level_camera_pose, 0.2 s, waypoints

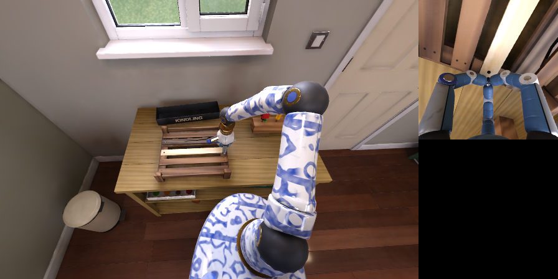R 80 748 472, 0 100 0, 7 0 100, 7, tips 0 -12 132, 10 6 132, -10 6 132. Base. Camera 810, 0 82 58, 100 0 0
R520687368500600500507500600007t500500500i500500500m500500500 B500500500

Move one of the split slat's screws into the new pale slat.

R519690368500600500507500600000t500502499i497498498m503498498
